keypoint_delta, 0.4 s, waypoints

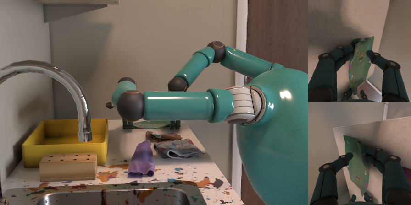R 81 379 1584, -3 73 68, 6 68 -73, 31, tips 0 -25 146, 12 24 146, -12 23 146. L -113 373 1575, -4 73 69, -4 -69 73, 31, tips 0 25 145, 12 -24 146, -12 -24 147. Base. Camera 412, 0 18 98, 100 1 0

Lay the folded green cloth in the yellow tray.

R501483487500497503501503497t500500500i500501500m500501500 L500483486499496504500502498t500500500i500500500m500500500 B500500500
